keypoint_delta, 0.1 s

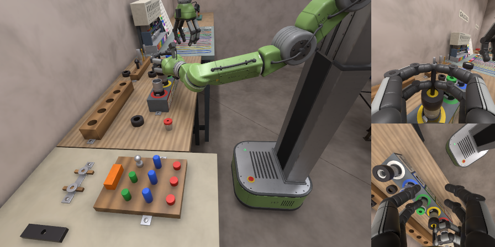R -11 240 892, 0 100 0, 76 0 -65, 48, tips 18 -32 147, 18 32 147, -18 31 147, -18 -32 147. L -133 265 759, -61 -2 79, 79 -1 61, 4, tips 18 11 130, 18 -9 130, -18 -10 130, -18 11 130. Base. Camera 1304, -5 64 77, 100 7 0

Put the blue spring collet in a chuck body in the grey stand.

R500500500504500497497500503t500500500i500500500m500500500r500500500 L500506500496500497503500503t500499500i500503499m500505498r500494496 B500500500
